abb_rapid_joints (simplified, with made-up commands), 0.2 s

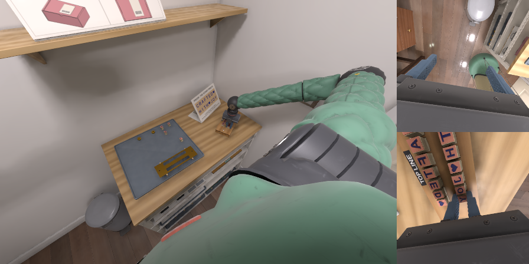R joints 9 86 -43 107 75 -59 90, 513 -652 45, -1 0 -100, -92 -39 1, 18. L joints -9 83 2 128 80 -89 37, 522 506 285, 0 0 -100, 0 -100 0, 110. Torso joints 828. Base. Head -38 49. Camera 118 -49 783, 51 -40 -76, -62 -78 0
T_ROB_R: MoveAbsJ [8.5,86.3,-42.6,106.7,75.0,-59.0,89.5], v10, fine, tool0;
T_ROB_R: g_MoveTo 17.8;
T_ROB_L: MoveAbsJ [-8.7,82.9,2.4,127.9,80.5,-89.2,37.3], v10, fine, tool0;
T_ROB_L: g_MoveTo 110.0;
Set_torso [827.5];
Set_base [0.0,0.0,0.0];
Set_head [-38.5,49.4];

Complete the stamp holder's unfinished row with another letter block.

T_ROB_R: MoveAbsJ [8.5,86.3,-42.6,106.7,74.9,-59.0,89.5], v10, fine, tool0;
T_ROB_R: g_MoveTo 32.8;
Set_head [-38.4,49.4];
